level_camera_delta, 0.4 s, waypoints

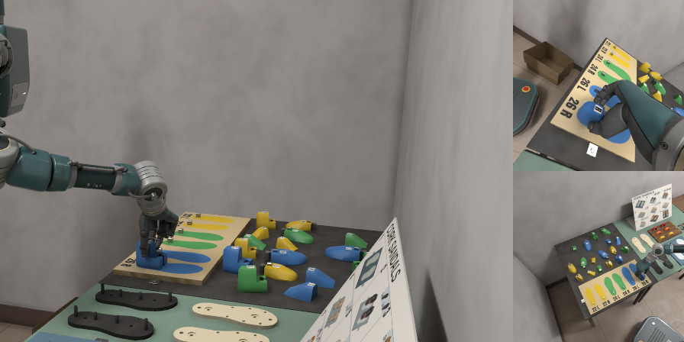R -244 450 1166, -14 99 4, 21 -1 98, 40, tips 15 19 125, 24 73 125, 7 75 126, -10 43 56, -22 42 51. Base. Camera 511, 1 21 98, 100 -4 0

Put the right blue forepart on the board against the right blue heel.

R526441501500494505526t500488499i500513500m500512499r500498504l501498504 B500500500
